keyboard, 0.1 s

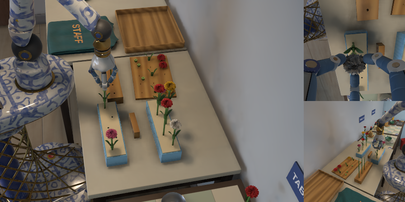R -143 1020 1083, -1 100 1, 92 1 -38, 36, tips 0 -26 147, 22 13 147, -23 14 146. Base. Camera 1225, 3 72 70, 100 -4 0

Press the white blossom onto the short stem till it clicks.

> a1 x15
